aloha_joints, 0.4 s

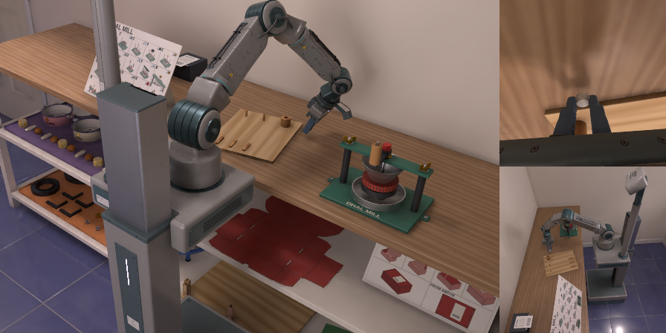R joints -6 53 -28 89 52 64 37, 609 -35 37, -5 41 -91, -99 -11 0, 17. Torso joints 592. Base. Camera -876 -844 929, 69 49 -53, 60 -80 4
[-0.099, 0.932, -0.489, 1.555, 0.908, 1.119, 0.641, 0.16, 0.592, 0.000, 0.000, 0.000]

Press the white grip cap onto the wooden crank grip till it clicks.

[-0.072, 0.767, -0.550, 1.632, 0.820, 1.206, 0.654, 0.13, 0.592, 0.000, 0.000, 0.000]
